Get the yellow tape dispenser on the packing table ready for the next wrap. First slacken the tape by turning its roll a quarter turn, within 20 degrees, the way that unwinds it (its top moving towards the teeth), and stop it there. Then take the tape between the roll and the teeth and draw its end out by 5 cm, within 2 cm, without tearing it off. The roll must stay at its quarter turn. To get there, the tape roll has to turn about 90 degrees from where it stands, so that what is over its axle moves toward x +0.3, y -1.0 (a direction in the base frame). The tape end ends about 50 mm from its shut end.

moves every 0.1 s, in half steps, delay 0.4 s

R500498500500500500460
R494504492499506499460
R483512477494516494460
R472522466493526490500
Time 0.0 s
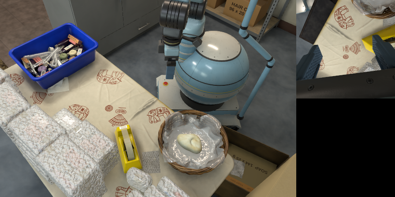C552 R524665417500600500500500400094e553574519

R466524461491530489500
R467528456491532489500
R464528456491534489500
R463528455491534489500
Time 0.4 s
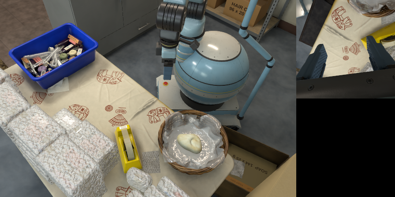C552 R522667414503600498493498400070e552575517

R463526455490534487500
R464526456490534487500
R462526456489534489500
R463526455490532490500
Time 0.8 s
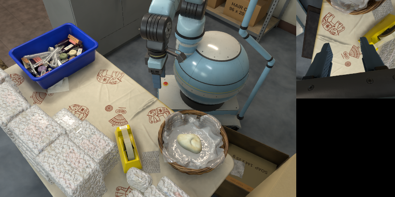C552 R514673405510599491469494405053e547579510

R463528455491532489500
R463528455490534487500
R463526455490534487500
R463526455490534490500
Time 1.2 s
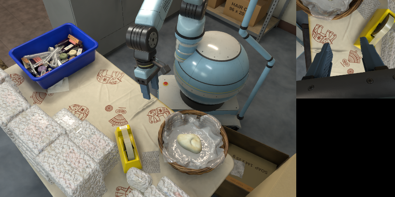C552 R506679396515597481446491416053e541584503

R463526455490534490500
R460524455489534489500
R460528455490532487500
R460526455490532487500
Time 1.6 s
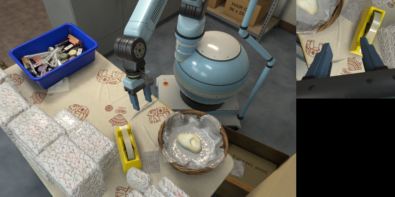C552 R499686386518594471427493432053e535590497

R463526455491534489500
R467522462491530492500
R476516470493522493500
R483508483496514496500
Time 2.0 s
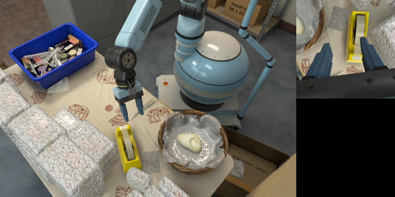C552 R490692376517590460412496452053e530597491

R493502493
hold
hold
hold
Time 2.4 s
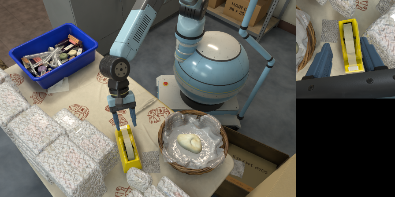C552 R484696369515587453405500470053e527603486

hold
R501496501
hold
hold
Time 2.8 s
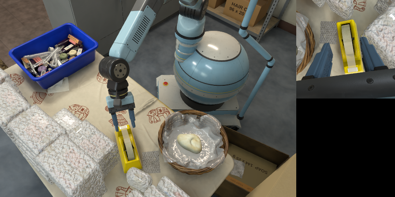C552 R483697369514587452404500472053e526603486

hold
R507522479504500501490
R511548458511500503500
R515568445517500506500
